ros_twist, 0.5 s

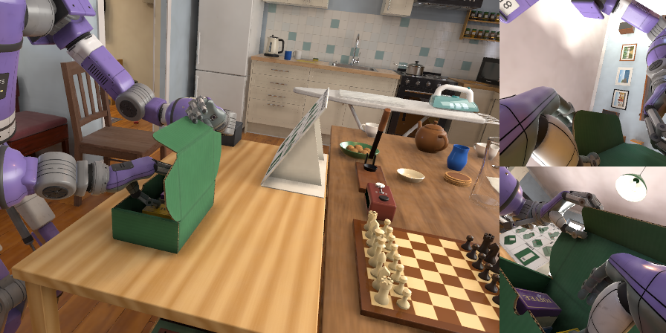R 536 -53 863, 49 48 -73, 53 51 68, 43, tips 15 19 124, 21 77 125, 4 78 125, -12 78 122. L 572 61 993, 46 -88 -15, 53 40 -74, 32, tips 20 -30 122, 19 -76 125, 4 -77 125, -13 -80 122. Base. Camera 879 -706 1230, -22 91 -36, 96 27 11

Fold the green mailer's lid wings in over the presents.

right_twist: {linear: {x: 0.000, y: 0.000, z: 0.000}, angular: {x: 0.00, y: 0.00, z: 0.00}}
right_gripper: {position: 0.064}
right_thumb: {thumb_x: 0.001, thumb_y: -0.008, thumb_z: -0.001}
right_index: {index_x: 0.000, index_y: 0.000, index_z: 0.000}
right_middle: {middle_x: 0.000, middle_y: 0.000, middle_z: 0.000}
right_ring: {ring_x: 0.000, ring_y: 0.000, ring_z: 0.000}
left_twist: {linear: {x: -0.003, y: -0.001, z: -0.045}, angular: {x: -0.05, y: 0.07, z: 0.05}}
left_gripper: {position: 0.056}
left_thumb: {thumb_x: -0.007, thumb_y: 0.023, thumb_z: -0.001}
left_index: {index_x: 0.001, index_y: -0.008, index_z: 0.001}
left_middle: {middle_x: 0.000, middle_y: -0.006, middle_z: -0.001}
left_ring: {ring_x: 0.000, ring_y: -0.001, ring_z: 0.000}
cmd_vel: {linear: {x: 0.000, y: 0.000}, angular: {z: 0.000}}
